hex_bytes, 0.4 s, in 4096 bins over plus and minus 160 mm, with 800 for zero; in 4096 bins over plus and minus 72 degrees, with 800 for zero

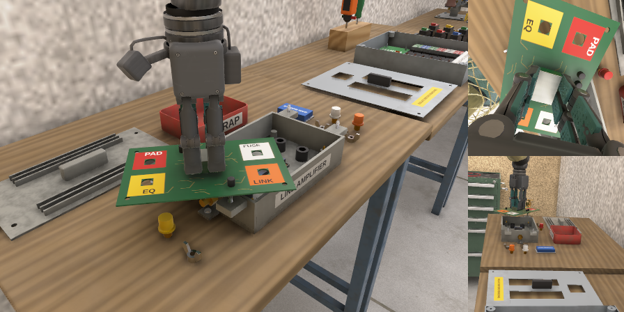R -43 243 409, 1 100 0, -13 0 99, 31. Camera 352, -1 52 85, 100 1 0

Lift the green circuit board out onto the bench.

B8D4CF8328017FFB30FFF
